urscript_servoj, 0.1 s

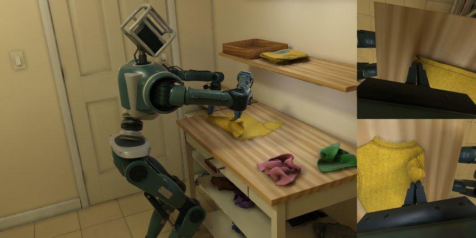R joints 78 23 -79 83 91 -102 -40, 460 -91 866, -25 -1 -97, -95 -18 24, 4. L joints 72 38 -79 94 89 -100 -35, 426 170 826, -29 0 -96, 96 -1 -29, 4. Torso joints 328. Base. Camera -390 -1686 1524, 30 89 -33, 93 -35 -9
servoj([1.3639, 0.4079, -1.3823, 1.4501, 1.5827, -1.7843, -0.7054]) # right
rq_move(246) # right
servoj([1.2573, 0.6577, -1.3825, 1.6335, 1.5620, -1.7472, -0.6045]) # left
rq_move(245) # left
set_torso([0.328])
set_base([0.000, 0.000, 0.0000])

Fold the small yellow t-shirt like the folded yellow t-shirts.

servoj([1.3593, 0.3696, -1.3886, 1.3481, 1.5793, -1.7903, -0.8441]) # right
rq_move(248) # right
servoj([1.2572, 0.6334, -1.3839, 1.5771, 1.5797, -1.7660, -0.6321]) # left
rq_move(247) # left
